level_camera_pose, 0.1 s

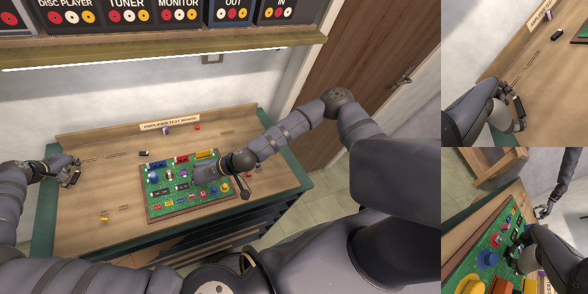R -4 688 379, -20 91 37, -93 -5 -37, 8, tips 15 30 124, 15 62 125, 7 45 62, -10 43 56, -22 42 51. L -449 703 379, 0 100 3, -4 3 -100, 41, tips 15 -8 124, 15 -85 125, 6 -43 74, -10 -41 66, -21 -40 59. Camera 739, 8 78 62, 99 -11 0
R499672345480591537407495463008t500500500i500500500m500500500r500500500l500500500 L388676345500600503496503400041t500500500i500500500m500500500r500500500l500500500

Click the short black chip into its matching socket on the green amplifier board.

R499673345480591537407495463000t504512497i502486495 L388676345500600503496503400040l499500500
